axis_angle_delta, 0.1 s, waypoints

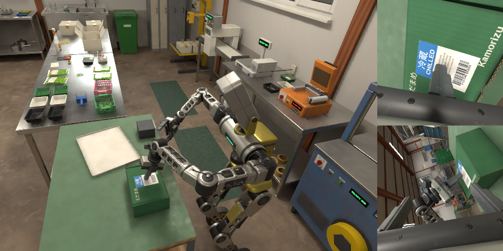R 434 -199 1052, 73 68 -10, -14 0 -99, 110. L 555 -14 958, 35 0 -94, -94 -1 -35, 0. Base. Camera 664 817 1880, -29 -76 -58, -94 33 5

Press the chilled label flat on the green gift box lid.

right position: 0.1 0.0 0.2; rotation: -0.24 -0.46 0.86 0.3
left position: -2.7 0.1 -1.0; rotation: -0.87 -0.24 -0.42 0.8
base: 0.0 0.0 0.0
